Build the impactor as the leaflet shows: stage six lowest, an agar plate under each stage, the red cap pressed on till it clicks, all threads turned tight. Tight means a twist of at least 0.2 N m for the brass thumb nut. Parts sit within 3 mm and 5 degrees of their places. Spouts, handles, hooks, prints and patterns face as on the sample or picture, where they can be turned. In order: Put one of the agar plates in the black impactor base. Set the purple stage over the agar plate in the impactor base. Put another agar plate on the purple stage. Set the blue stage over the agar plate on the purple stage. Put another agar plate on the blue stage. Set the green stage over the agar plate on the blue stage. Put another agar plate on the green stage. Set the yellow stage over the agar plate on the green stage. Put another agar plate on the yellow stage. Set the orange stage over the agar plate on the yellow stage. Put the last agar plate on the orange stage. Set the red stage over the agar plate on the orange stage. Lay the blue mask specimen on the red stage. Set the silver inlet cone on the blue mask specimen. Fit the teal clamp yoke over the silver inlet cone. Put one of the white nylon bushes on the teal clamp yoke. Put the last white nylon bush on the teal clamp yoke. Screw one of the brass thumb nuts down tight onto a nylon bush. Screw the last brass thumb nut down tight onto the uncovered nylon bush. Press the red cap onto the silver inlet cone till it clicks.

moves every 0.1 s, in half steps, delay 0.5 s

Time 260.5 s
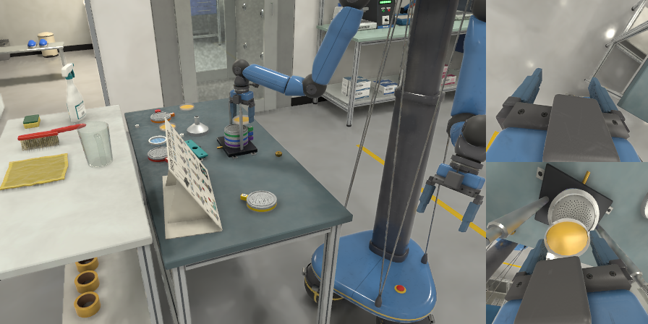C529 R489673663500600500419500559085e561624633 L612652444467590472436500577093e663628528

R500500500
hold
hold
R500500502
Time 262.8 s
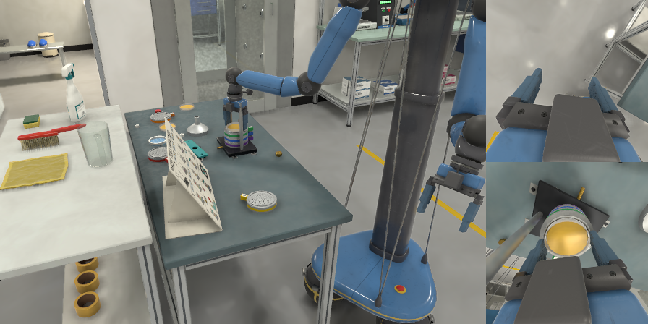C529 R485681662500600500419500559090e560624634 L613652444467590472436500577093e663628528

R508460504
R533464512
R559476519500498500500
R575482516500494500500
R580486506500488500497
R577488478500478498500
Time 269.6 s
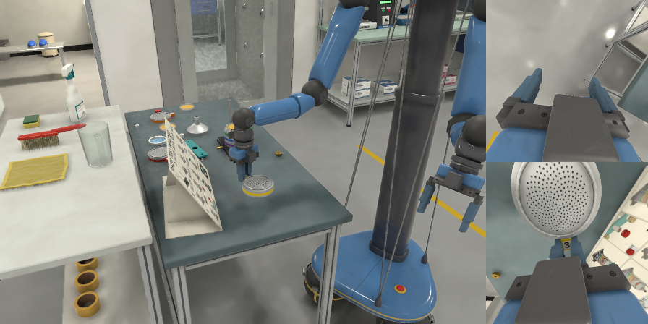C529 R493683552500600500421500439017e559621598 L612652444467590472436500577093e663628528

R506464502498536498500
R504462502498536500500
R506466502500534500500
R506468500500530500500
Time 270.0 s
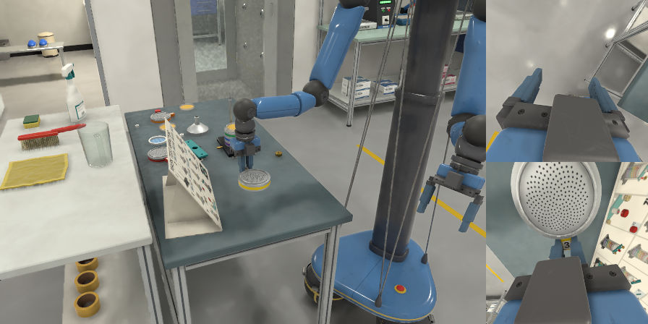C529 R495676553500600500407500463017e560622598 L613652444467590472436500577093e663628528

R504474500500522500500
R502482500498516500500
R500490500
hold
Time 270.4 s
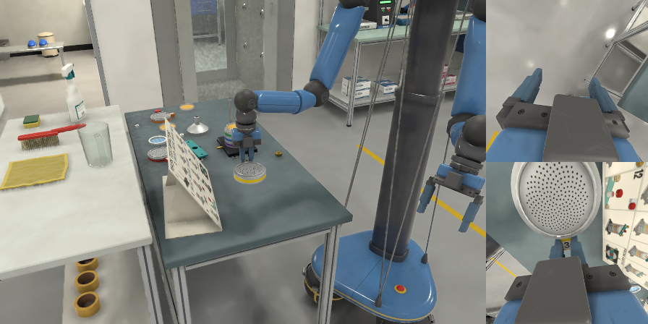C529 R496668553500600500400500490017e560622598 L612652444467590472436500577093e663628528

hold
hold
B500499500
R502498500 B498496500
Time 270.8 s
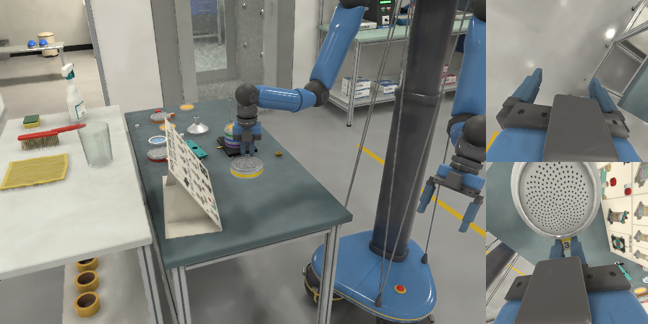C529 R496664553500600500400500506017e560622598 L613652444467590472436500577093e663628528

B496492500
B495488500
B493483499
R498498504 B491479499
B490475499
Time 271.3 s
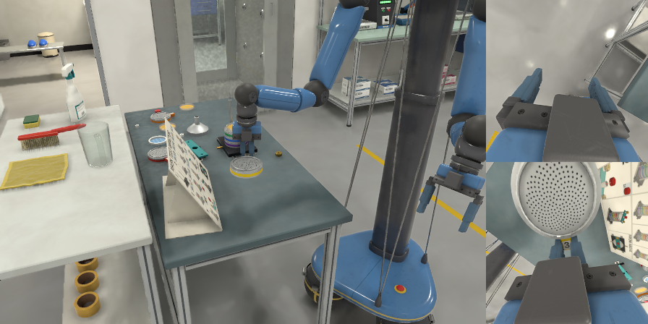C529 R496664553500600500400500506017e560622598 L612652444467590472436500577093e663628528

B489472500
B487469500
B485465499
B484462499
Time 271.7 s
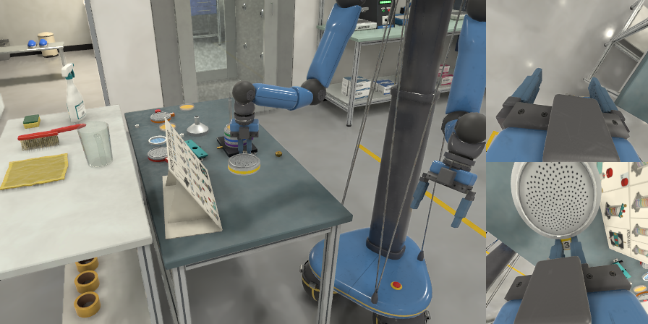C529 R494664559500600500400500506017e558622603 L610652450466590472436500577093e661628533

B483460499
B482457499
B481455498
B480453499
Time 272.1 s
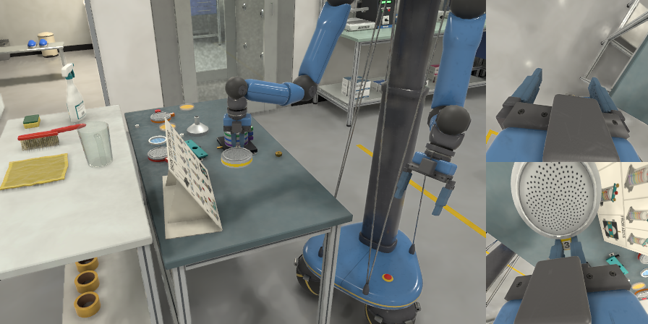C529 R487664572500600500400500506017e552622615 L603652463466590472436500577093e655628545

B479451499
B479450499
B479450499
B479449499
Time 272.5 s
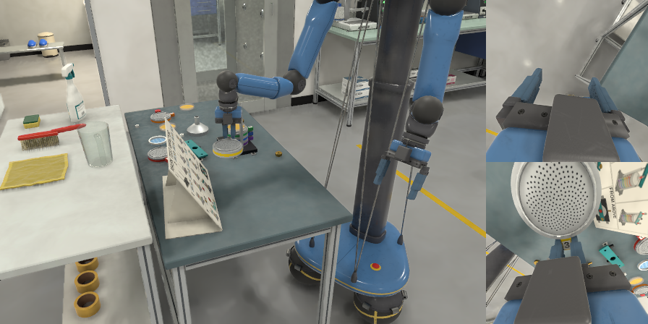C529 R479664591500600500400500507017e544622633 L594652481466590472436500577093e647628563

B478448498
B478448498
B479449499
B479450499
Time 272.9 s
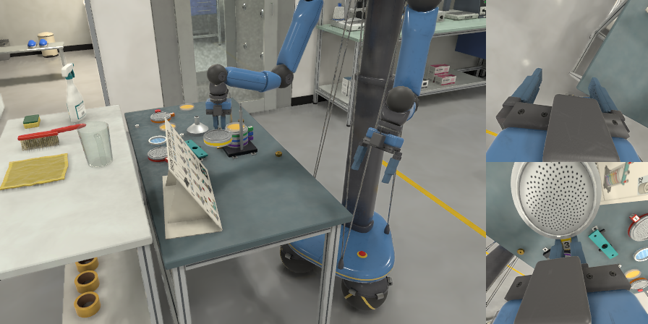C529 R469664613500600500400500507017e534622655 L584652503466590472436500577093e637628584

B479452499
B480453499
B482455499
B482457499
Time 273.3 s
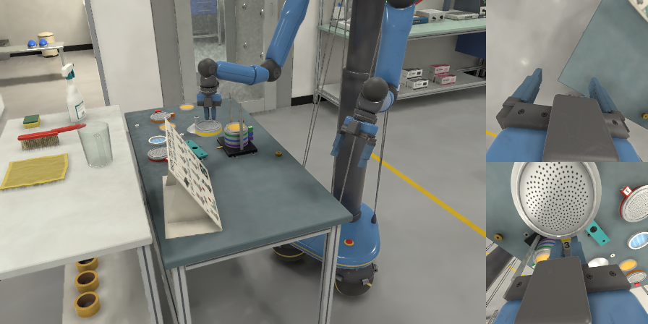C529 R458664636500600500400500507017e524622678 L573652526466590472437500577093e626628606

B483460499
B484462499
B485465499
B487468499
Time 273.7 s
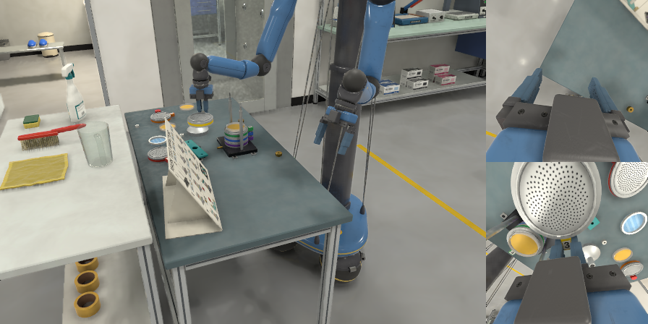C529 R448664658500600500400500508017e514622700 L563652547466590472437500578093e616628628

B488472499
B490476499
B491479500
B493483500
